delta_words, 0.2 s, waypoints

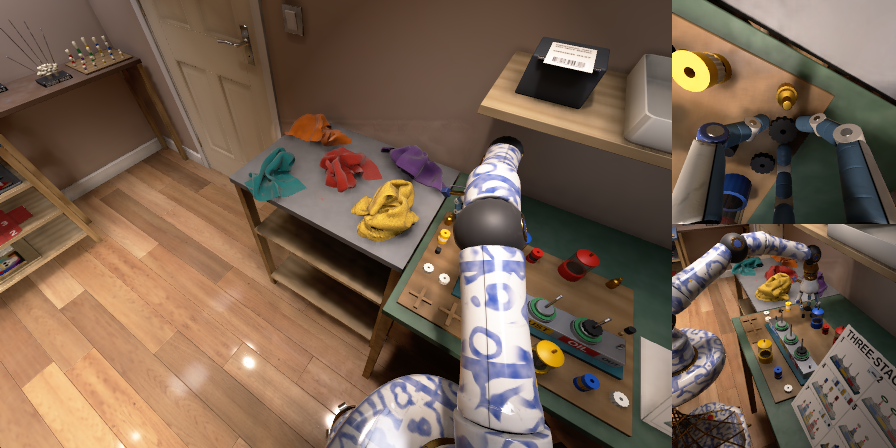R 382 659 536, 0 100 0, 61 0 79, 36, tips 0 -27 146, 21 12 146, -23 13 146. Base. Camera 683, 0 78 63, 100 0 0

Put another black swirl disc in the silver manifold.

R down 4 tipright 1 close 23t500509498i492495498m509495497 B500500500
